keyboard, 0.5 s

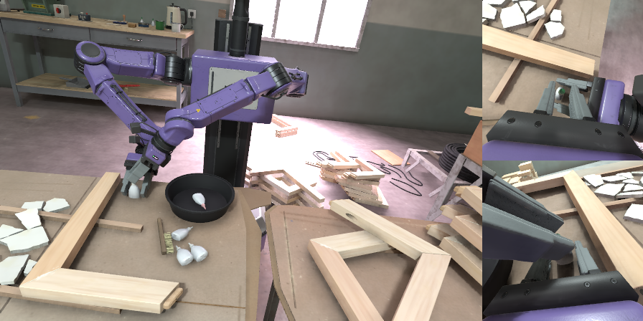R -266 521 729, -2 50 -87, -100 0 3, 47. L -264 465 734, -61 79 -10, -16 0 99, 29. Camera 545, 5 46 89, 99 -11 0

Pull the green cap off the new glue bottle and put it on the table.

R> d1 x10 L> a1 f1 s1 x5
